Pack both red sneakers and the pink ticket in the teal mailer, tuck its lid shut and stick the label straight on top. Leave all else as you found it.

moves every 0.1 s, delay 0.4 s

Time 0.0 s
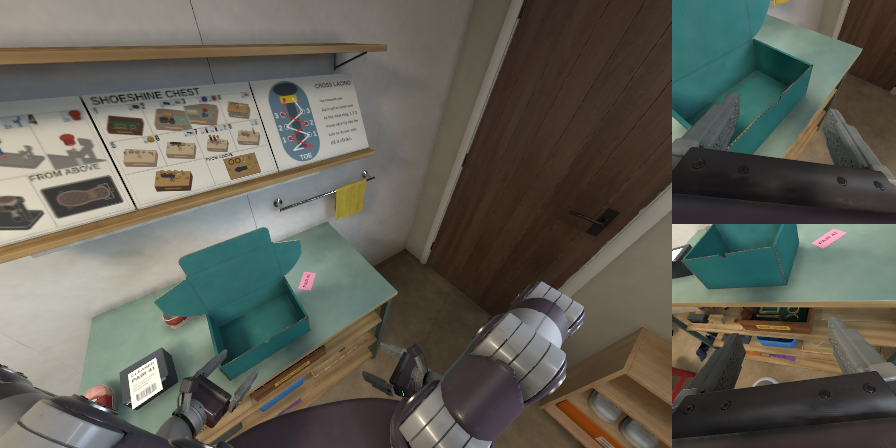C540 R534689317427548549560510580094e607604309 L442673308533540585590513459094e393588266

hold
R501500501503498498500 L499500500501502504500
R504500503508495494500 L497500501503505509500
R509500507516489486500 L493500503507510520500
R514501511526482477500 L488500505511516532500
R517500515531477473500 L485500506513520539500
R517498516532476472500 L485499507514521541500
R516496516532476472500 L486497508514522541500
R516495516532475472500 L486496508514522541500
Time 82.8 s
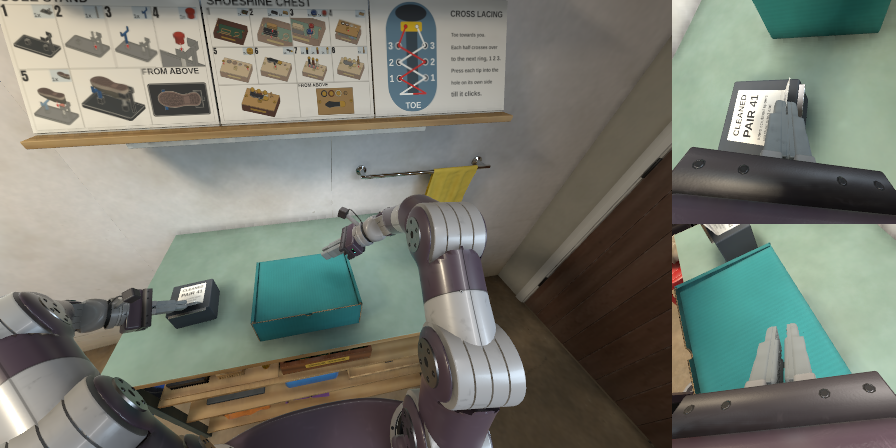C540 R497634373424565509511499599009e545557312 L395654339557564551528544414000e407573280

L499483505
L500479505
L499476506
R501499499 L499472508
L499470508
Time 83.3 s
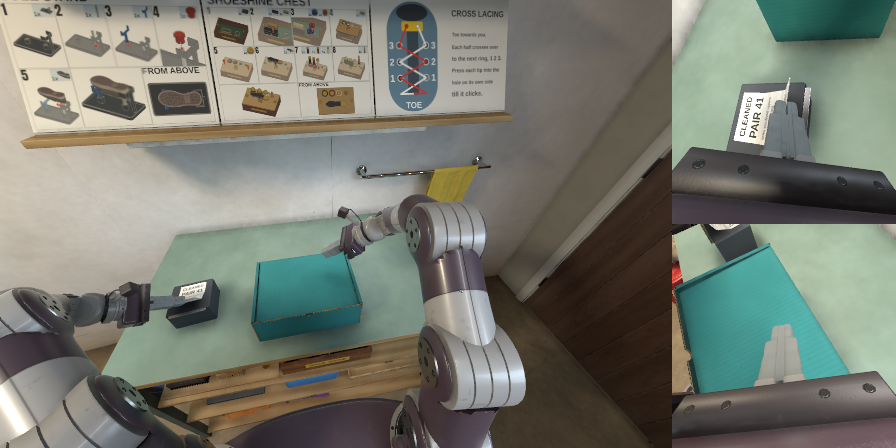C540 R497634373424565509511499599000e545557312 L394649340557564551528543414000e408571280

L499468507
L500464505
L505457504
L514453504500501500500
L534468508500502500500
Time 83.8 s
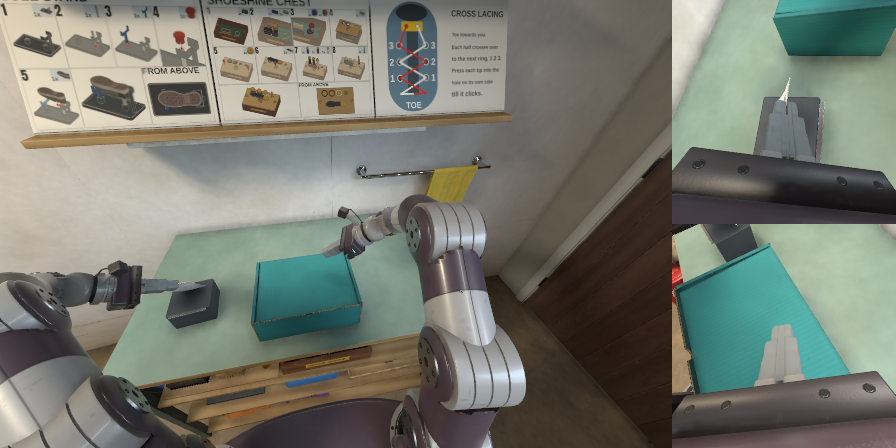C540 R497634373424565509511499599000e545557312 L393634345557564551528543414000e411566280

L552486512499502499500
L561496514499502499500
L562498513499503499500
L562499512498503499500
L561500513498503499500
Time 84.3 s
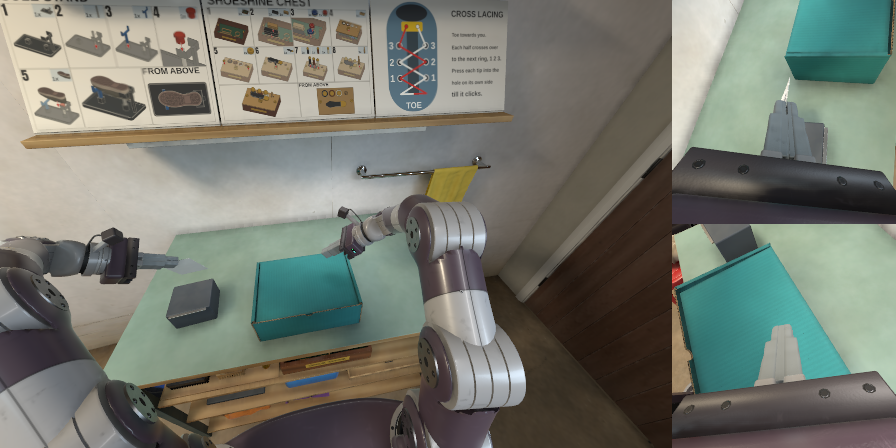C540 R497634373424565509511499599000e545557312 L406617350558565549527542413000e422557278

L561500513499503499500
L561500513499503499500
L561499513499502500500
L560499513499502500500
L554499511499502499500
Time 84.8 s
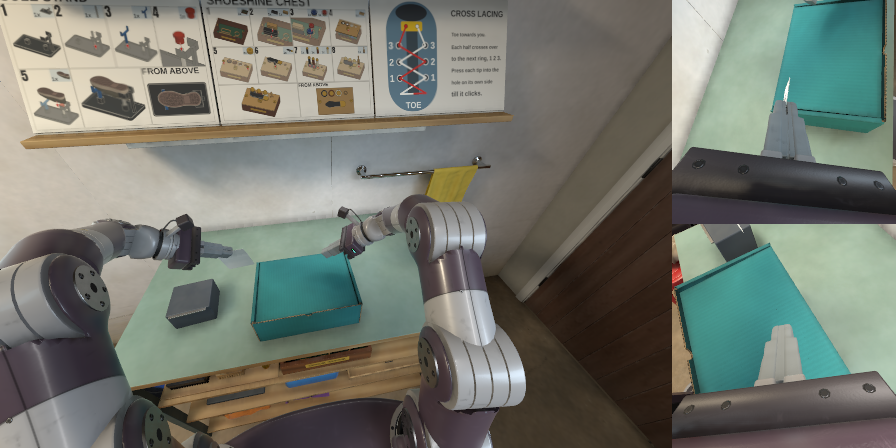C540 R497634373424565509511499599000e545557312 L439617358561566544523539411000e438552278

L547499510499501499500
L536499507
L524499505500501499500
L512500502
L504500500
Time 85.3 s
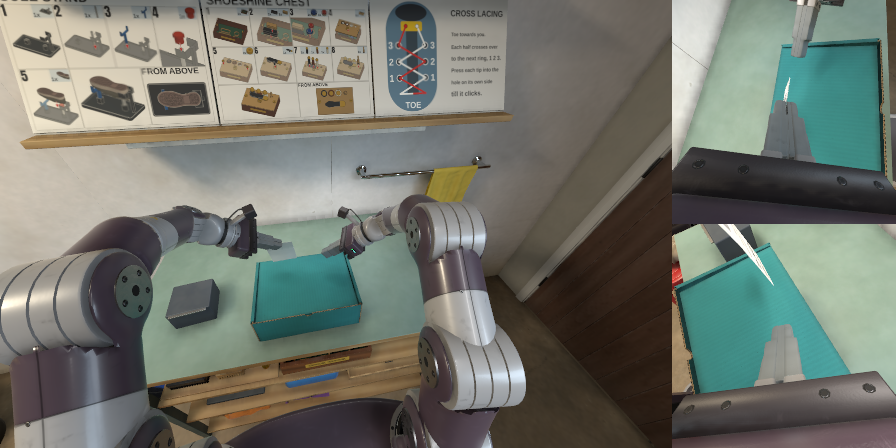C540 R496634373424565509511499599000e545557312 L469616366563567541520537409000e448551280

hold
hold
hold
hold
L499500499
R499499499
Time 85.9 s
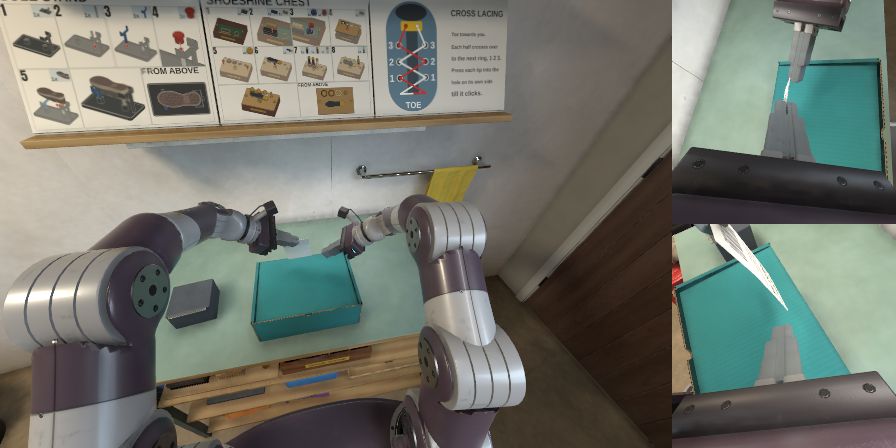C540 R496634373424565509511499599000e545557312 L476616368563566540519537409000e450551281

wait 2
L500499498
hold
L500505498
L501515498
L501522497
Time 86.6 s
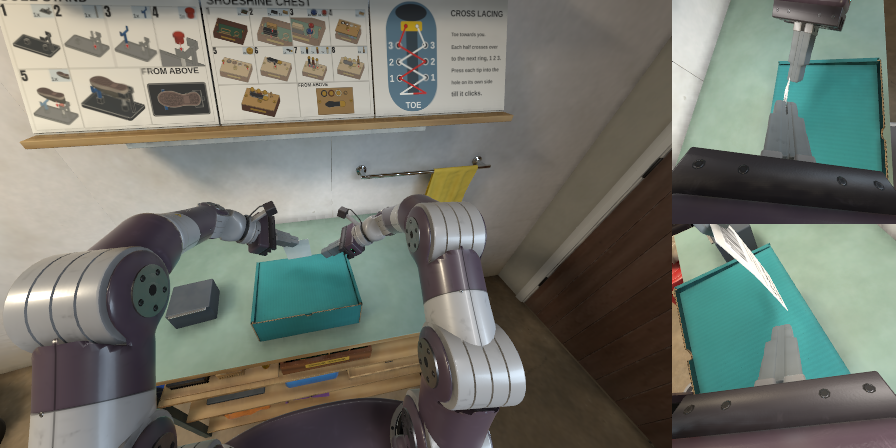C540 R496634373424565509511499599000e545557312 L476616367563566540519537409000e450551281

L501523496
L501520495
L502515492
L503513489
L502510487
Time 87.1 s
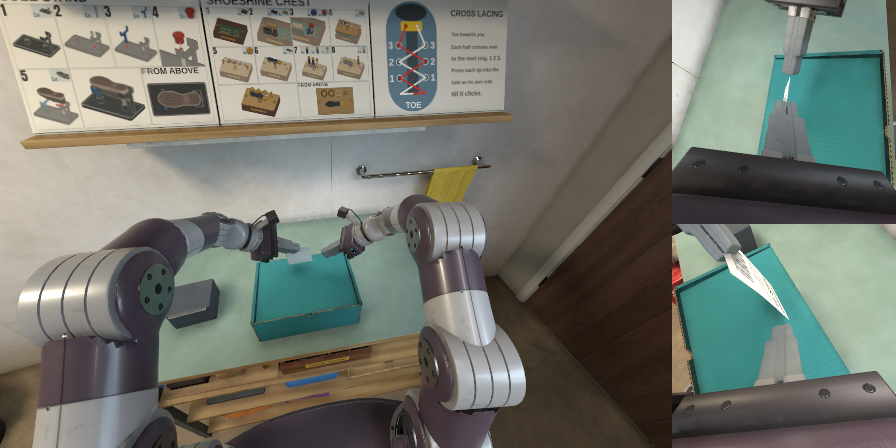C540 R496634373424565509511499599000e545557312 L476625366564566540519537409000e449553283

L502509486
L502509486
R495501498 L502511487
R485504496 L502512489
R475508493 L502513491
